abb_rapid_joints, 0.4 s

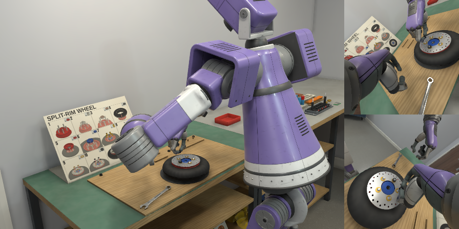R joints 82 31 -99 93 98 -43 -48, 389 11 90, 1 0 -100, -16 99 0, 2, tips 18 34 106, 18 57 108, 6 44 64, -10 42 57. L joints 25 66 -40 129 39 -52 27, 357 196 122, 0 0 -100, -86 51 0, 9, tips 17 -30 106, 18 -64 108, 6 -43 74, -10 -40 66. Torso joints 516. Base. Camera -591 967 709, 69 -65 -31, -70 -71 -5
T_ROB_R: MoveAbsJ [81.9,30.9,-99.1,93.0,97.8,-42.6,-48.0], vmax, fine, tool0;
T_ROB_R: g_MoveTo 2.2;
T_ROB_R: Set_thumb [17.9,33.5,106.5];
T_ROB_R: Set_index [18.3,57.3,108.4];
T_ROB_R: Set_middle [6.2,44.2,64.3];
T_ROB_R: Set_ring [-9.7,41.8,57.3];
T_ROB_L: MoveAbsJ [24.6,65.9,-39.6,129.1,39.3,-51.8,26.8], vmax, fine, tool0;
T_ROB_L: g_MoveTo 8.6;
T_ROB_L: Set_thumb [17.3,-30.2,106.3];
T_ROB_L: Set_index [17.6,-64.1,108.2];
T_ROB_L: Set_middle [6.2,-43.4,73.7];
T_ROB_L: Set_ring [-9.9,-40.1,65.7];
Set_torso [516.2];
Set_base [0.0,0.0,0.0];

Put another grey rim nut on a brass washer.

T_ROB_R: MoveAbsJ [80.0,34.4,-98.3,92.8,102.5,-46.1,-59.6], vmax, fine, tool0;
T_ROB_R: g_MoveTo 0.0;
T_ROB_R: Set_thumb [17.7,36.2,104.7];
T_ROB_R: Set_index [18.8,52.7,106.0];
T_ROB_R: Set_middle [6.3,44.4,64.3];
T_ROB_R: Set_ring [-9.7,41.0,58.0];
T_ROB_L: MoveAbsJ [24.7,66.0,-39.5,129.3,39.2,-51.9,26.9], vmax, fine, tool0;
T_ROB_L: g_MoveTo 9.0;
T_ROB_L: Set_thumb [17.1,-30.0,106.3];
T_ROB_L: Set_index [18.3,-64.2,108.2];
T_ROB_L: Set_middle [6.2,-43.5,73.9];
T_ROB_L: Set_ring [-9.9,-40.0,65.8];
Set_base [-0.1,0.1,0.0];
